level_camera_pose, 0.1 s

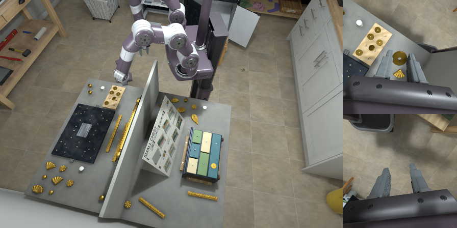R -186 1106 1175, -1 100 0, -91 -1 -41, 43. L -270 994 809, -9 85 52, 98 -1 19, 32. Base. Camera 1255, 2 87 49, 100 -3 0
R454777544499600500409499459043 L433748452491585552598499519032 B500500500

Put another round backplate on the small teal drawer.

R453777544499600500409499459043 L439737446491587549596494527027
